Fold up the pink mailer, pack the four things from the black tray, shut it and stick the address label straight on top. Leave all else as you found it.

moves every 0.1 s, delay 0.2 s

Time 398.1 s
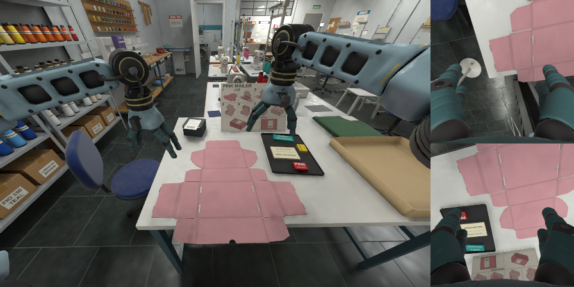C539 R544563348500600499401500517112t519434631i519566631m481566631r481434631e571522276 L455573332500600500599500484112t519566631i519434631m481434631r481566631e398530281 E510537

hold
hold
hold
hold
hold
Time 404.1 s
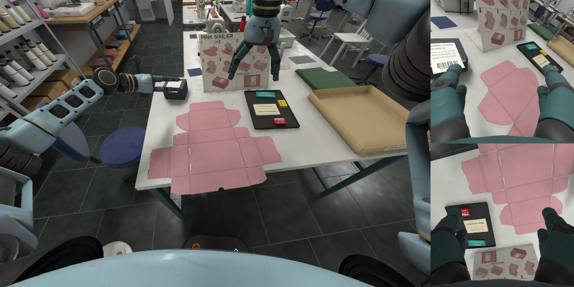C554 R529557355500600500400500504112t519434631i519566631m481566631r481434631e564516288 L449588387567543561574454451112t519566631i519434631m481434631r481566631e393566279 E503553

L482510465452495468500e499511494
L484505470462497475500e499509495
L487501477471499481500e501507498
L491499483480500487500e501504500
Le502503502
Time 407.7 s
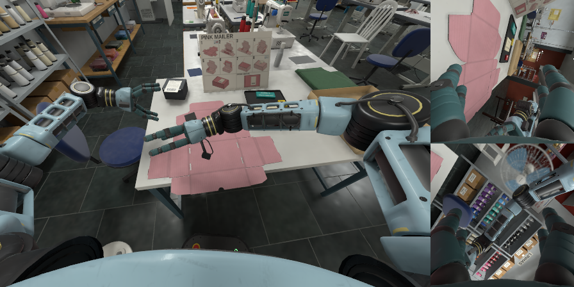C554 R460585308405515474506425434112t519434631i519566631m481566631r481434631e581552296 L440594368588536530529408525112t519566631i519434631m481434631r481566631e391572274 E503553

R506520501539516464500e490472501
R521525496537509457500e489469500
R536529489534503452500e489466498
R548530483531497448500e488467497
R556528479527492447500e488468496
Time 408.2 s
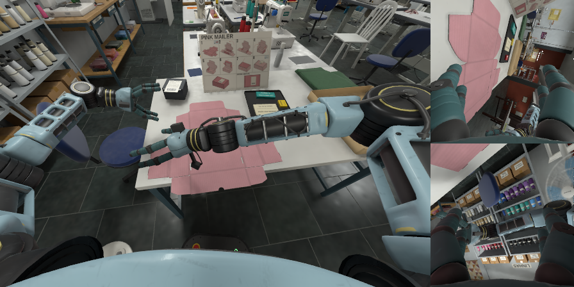C554 R456589310409540514471466411112t519434631i519566631m481566631r481434631e580546296 L440595368588536530529408525112t519566631i519434631m481434631r481566631e391573274 E503553

R561523479522489447500e488471496
R563517479518487450500e490476496
R561511480514487454500e490479496
R555505483510487459500e491482496
R546501486507489466500e492486497
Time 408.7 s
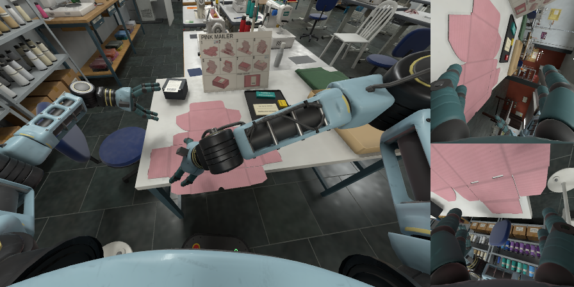C554 R480602303456582537480531407112t519434631i519566631m481566631r481434631e577534295 L440594368588536530529408525112t519566631i519434631m481434631r481566631e391573274 E503553

R536499490505492473500e493489498
R525499493503495482500
R514499496
R506499498501499495500
hold
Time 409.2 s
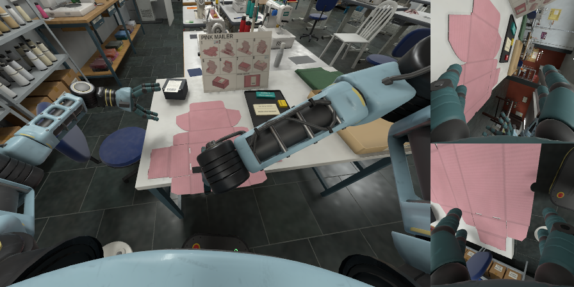C554 R499604298490590543511544411112t519434631i519566631m481566631r481434631e574528294 L440594368588536530529408525112t519566631i519434631m481434631r481566631e391573275 E503553

hold
hold
hold
hold
R502500498
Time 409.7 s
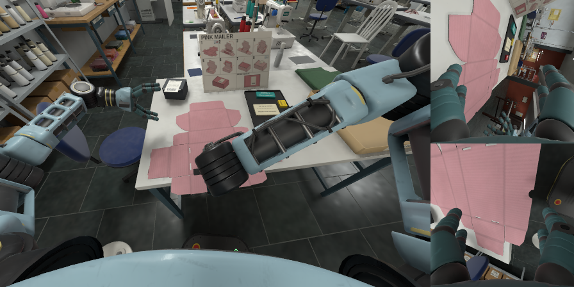C554 R501603298493590543514544411112t519434631i519566631m481566631r481434631e573528293 L440594368588536530529408525112t519566631i519434631m481434631r481566631e391573274 E503553

hold
R502499498
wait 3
R501508497501500500500t500509500i500491500m500491500r500509500 L502502499t500491500i500510500m500510500r500491500
R502517496503500501500t500512500i500488500m500488500r500512500 L502505499t500488500i500512500m500512500r500488500
R502524495504500501500t500511500i500488500m500488500r500512500 L502508499t500489500i500512500m500512500r500488500
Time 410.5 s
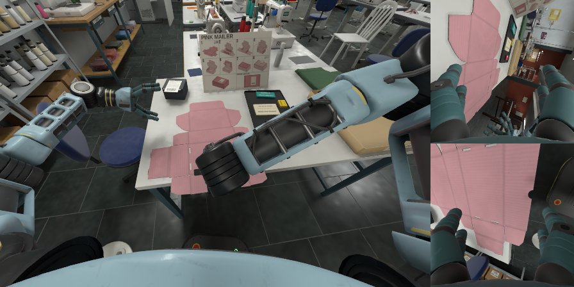C554 R501603298493590543514544411112t519434631i519566631m481566631r481434631e574527293 L440594368588536530529408525112t519566631i519434631m481434631r481566631e391573275 E503553

R502525494504500501500t500511500i500489500m500489500r500511500 L502508499t500489500i500511500m500511500r500489500
R501526494504500501500t500511500i500489500m500489500r500511500 L502508499t500489500i500511500m500511500r500489500
R501526494504500501500t500511500i500489500m500489500r500511500 L502508499t500489500i500511500m500511500r500489500
R502526495504500501500t500511500i500489500m500489500r500511500 L502509499t500489500i500511500m500511500r500489500
R502525495504499501500t500502500i500497500m500497500r500503500 L502509499t500489500i500511500m500511500r500489500
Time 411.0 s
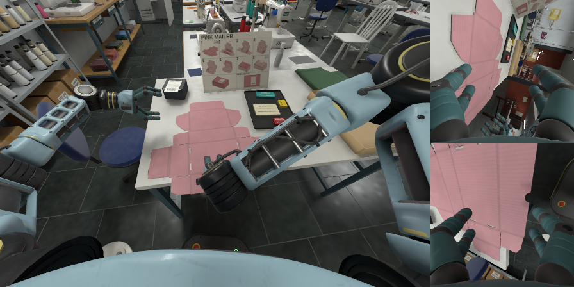C554 R501612296493588548513548413083t519451631i519550632m481550632r481450631e570531295 L440597368588536530529408525083t519549631i519450631m481450631r481550632e391574275 E503553

R502525495504499501500t500513499i500480498m500480498r500520498 L503508499t500490500i500511500m500511500r500489500
R501525495504500501500t500501500i500499500m500499500r500501500 L503508499t500493499i500512499m500512499r500488499
R501526496504500501500t500514498i500480497m500480497r500520497 L503508499t500497500i500503500m500503500r500497500
R501526497504500501500t500497500i500504500m500504500r500496500 L503508499t500491499i500512498m500512498r500488498
R501526497504500501500 L502508499t500501500i500499500m500499500r500501500
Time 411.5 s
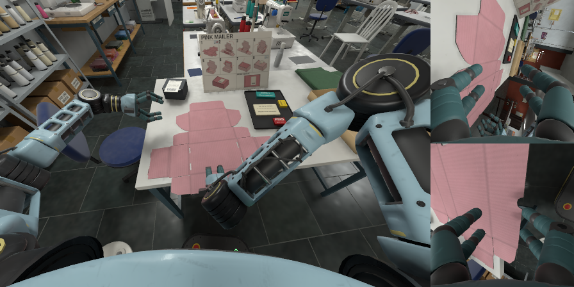C554 R502623295491585553513553416053t519465631i519534631m481534631r481466631e564538298 L441601368588536530529408525052t519534631i519465631m481465631r481535631e392575275 E503553

R501524498504500500500 L502509499t500501500r500501500
R500517506503500500500 L502509499t500504500
R499508516 L502508499
R498502524 L503508499
R498498525 L503508499
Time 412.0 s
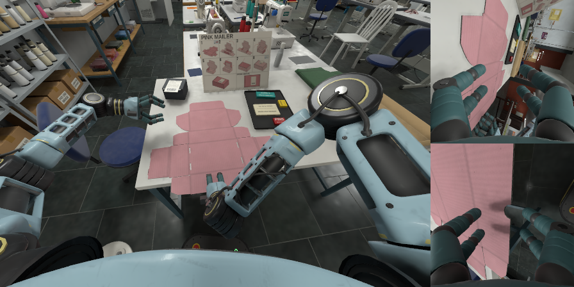C554 R501634295491581557513558420059t519462631i519537631m481537631r481463631e558545299 L442606368588536530529408525048t519532631i519468631m481468631r481532631e393577275 E503553

R498490518 L503508499
R499480509 L502508499
R500464504502500501500 L502508498
R500450502503500501500 L502508498
R500439503504500501500 L503508498
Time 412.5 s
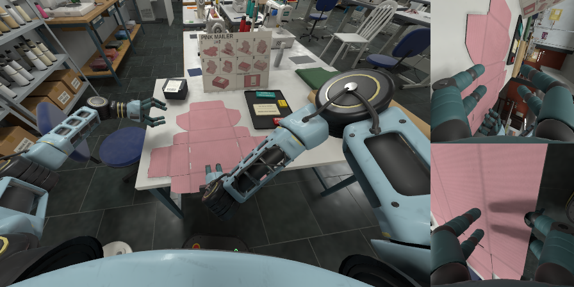C554 R500632303491581558513558420060t519462631i519538631m481538631r481462631e561542298 L442609369588536530529408525050t519533631i519467631m481467631r481533631e394578276 E503553

R500435506505500500500 L503508499
R499433509505500500500e519461484 L503509499
R499433512505500500500e520464482 L502509499
R498434514505500501500e521469482 L502508499
R498440515505500501500e518475483 L505508500501500501500
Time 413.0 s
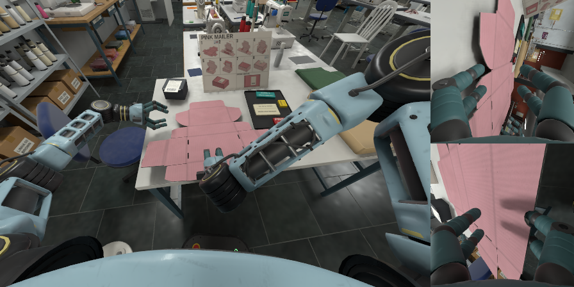C554 R500608306490578562512563423060t519462631i519538631m481538631r481462631e568528294 L443613369588536530529408525050t519533631i519467631m481467631r481533631e396580276 E503553

R499458511 L518509504
L533511509
L546508514500500500500
R501498500 L552505516500500499500e526505520
L545502514502500495500
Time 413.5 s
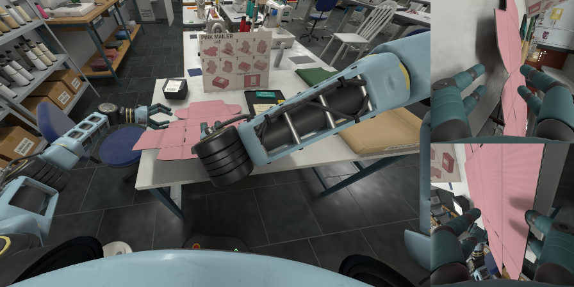C554 R499587311489575566512566426060t519462631i519538631m481538631r481462631e575518288 L446617370588536530529408524050t519533631i519467631m481467631r481533631e399582278 E503553

L533502510504499490500
L525502506505499487500
R500503497 L521503504505499486500
R502521492498500500500 L515502498504500487500
R503543486497500500500 L508501493503500490500
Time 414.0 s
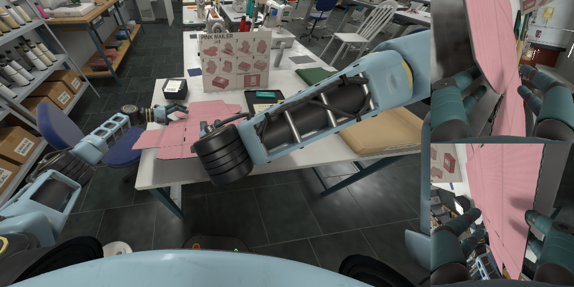C554 R499586311489574566512567427060t519462631i519538631m481538631r481462631e575518288 L464619376591527531521405521050t519533631i519467631m481467631r481533631e409586284 E503553

R503558483496500499500 L503501489502500493500
R503565483495500499500m500499500 L501499489502500495500
R502566485495500499500 L500499490e499509492
R503566488495500500500 L501499493501500498500
R503564491496500500500 L502499495
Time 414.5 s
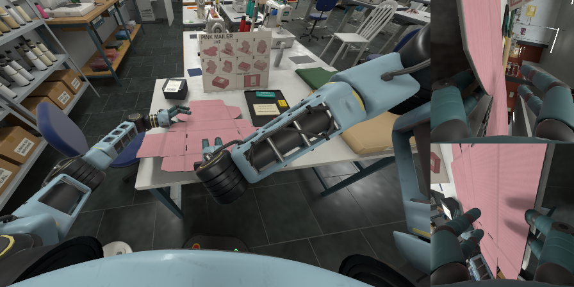C554 R499603307490577563512564424060t519462631i519538631m481538631r481462631e569525293 L468620374594512532507402517050t519533631i519467631m481467631r481533631e412591283 E503553

R503560494496500500500
R502548496
R501533494m500501500
R503511482497500500500m500501500
R505493470495500499500
